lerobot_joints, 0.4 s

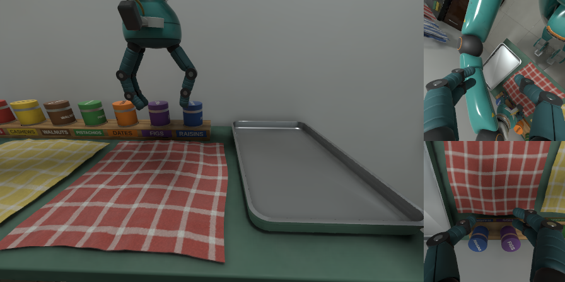R joints 104 19 -59 71 -101 101 164, 511 73 114, -1 0 -100, 4 100 0, 63, tips 0 -41 145, 12 40 146, -12 40 146. L joints 143 69 -80 113 137 -63 19, 366 -11 389, 1 -58 -81, -55 68 -49, 68, tips 0 44 146, 12 -41 147, -12 -41 147. Torso joints 423. Base. Head -3 27. Camera 193 -5 186, 89 -5 -45, -5 -100 0
{"right_j1.pos": 103.9, "right_j2.pos": 19.3, "right_j3.pos": -59.2, "right_j4.pos": 71.4, "right_j5.pos": -101.3, "right_j6.pos": 101.5, "right_j7.pos": 163.8, "right_grip.pos": 50, "right_thumb_x.pos": 0.0, "right_thumb_y.pos": -40.8, "right_thumb_z.pos": 145.3, "right_index_x.pos": 11.5, "right_index_y.pos": 39.6, "right_index_z.pos": 146.1, "right_middle_x.pos": -11.5, "right_middle_y.pos": 39.5, "right_middle_z.pos": 146.3, "left_j1.pos": 142.9, "left_j2.pos": 69.2, "left_j3.pos": -79.6, "left_j4.pos": 112.5, "left_j5.pos": 136.8, "left_j6.pos": -63.1, "left_j7.pos": 19.1, "left_grip.pos": 54, "left_thumb_x.pos": 0.0, "left_thumb_y.pos": 44.4, "left_thumb_z.pos": 146.1, "left_index_x.pos": 11.5, "left_index_y.pos": -41.0, "left_index_z.pos": 146.9, "left_middle_x.pos": -11.5, "left_middle_y.pos": -41.0, "left_middle_z.pos": 146.9, "t1.pos": 423.4, "forward.pos": 0.0, "left.pos": 0.0, "turn_left.pos": 0.0, "pan.pos": -3.0, "tilt.pos": 27.0}

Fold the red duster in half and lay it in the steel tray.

{"right_j1.pos": 103.4, "right_j2.pos": 19.3, "right_j3.pos": -59.5, "right_j4.pos": 71.3, "right_j5.pos": -101.7, "right_j6.pos": 100.9, "right_j7.pos": 163.6, "right_grip.pos": 50, "right_thumb_x.pos": 0.0, "right_thumb_y.pos": -41.0, "right_thumb_z.pos": 145.3, "right_index_x.pos": 11.5, "right_index_y.pos": 40.0, "right_index_z.pos": 146.1, "right_middle_x.pos": -11.5, "right_middle_y.pos": 39.9, "right_middle_z.pos": 146.4, "left_j1.pos": 141.6, "left_j2.pos": 71.7, "left_j3.pos": -79.7, "left_j4.pos": 119.6, "left_j5.pos": 134.7, "left_j6.pos": -71.5, "left_j7.pos": 12.6, "left_grip.pos": 49, "left_thumb_x.pos": 0.0, "left_thumb_y.pos": 41.1, "left_thumb_z.pos": 145.4, "left_index_x.pos": 11.5, "left_index_y.pos": -40.2, "left_index_z.pos": 146.5, "left_middle_x.pos": -11.5, "left_middle_y.pos": -40.2, "left_middle_z.pos": 146.5, "t1.pos": 423.9, "forward.pos": 0.0, "left.pos": -0.1, "turn_left.pos": 0.0, "pan.pos": -3.0, "tilt.pos": 27.0}
